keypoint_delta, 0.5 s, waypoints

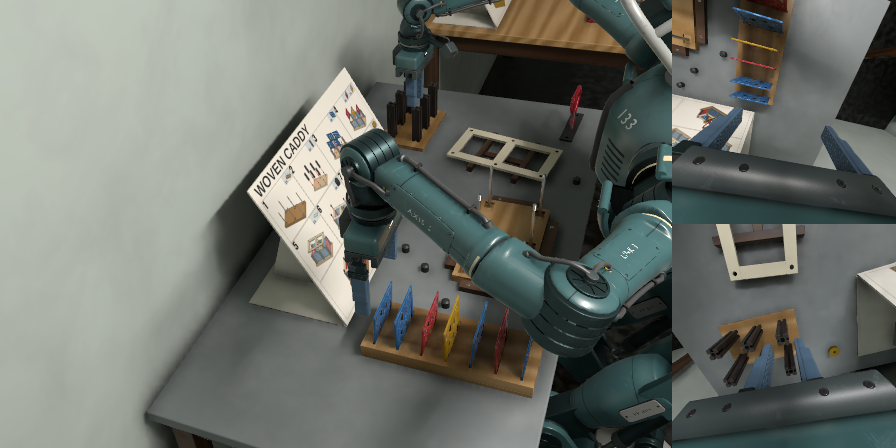R 111 832 1434, -1 100 -1, -41 -1 -91, 30. L 3 739 771, 0 100 0, -36 0 -93, 110. Base. Camera 954, -5 63 77, 100 8 0

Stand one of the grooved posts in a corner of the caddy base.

R504548498501499503500500503 L500500500 B500500500
